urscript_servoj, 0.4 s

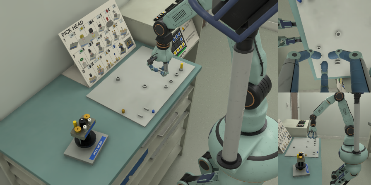R joints -4 10 120 0 41 30, 386 27 106, 1 1 -100, 90 -44 0, 22, tips 0 -19 133, 16 9 132, -16 9 133. Torso joints 258. Base. Camera -285 889 1041, 49 -52 -70, -72 -69 1
servoj([-0.0628, 0.1827, 2.0894, -0.0002, 0.7093, 0.5158])
rq_move(216)
set_thumb([0.000, -0.019, 0.133])
set_index([0.016, 0.009, 0.132])
set_middle([-0.016, 0.009, 0.133])
set_torso([0.258])
set_base([0.000, 0.000, 0.0000])

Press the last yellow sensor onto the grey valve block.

servoj([0.1789, 0.2389, 2.0763, 0.0420, 0.6731, 0.3491])
set_index([0.016, 0.010, 0.132])
set_middle([-0.017, 0.010, 0.133])
